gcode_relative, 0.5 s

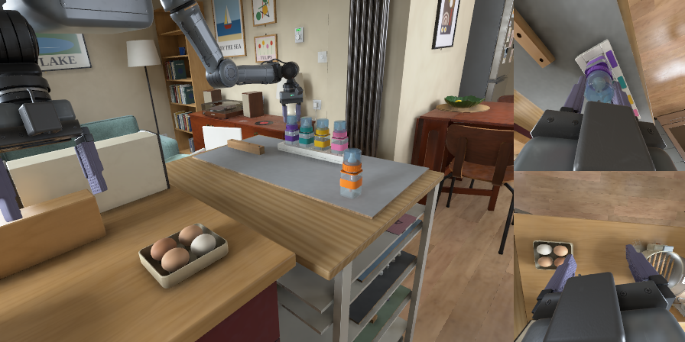R 386 -341 279, 33 -9 -94, -2 -100 9, 94. L 213 698 151, 0 0 -100, 78 62 0, 48. Base. Camera 805 -491 436, -52 77 -37, 84 53 -7

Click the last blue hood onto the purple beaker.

T2 G91 G1 X-2.4 Y-4.6 Z-13.4 A0.0 B0.0 C0.0 S38.0
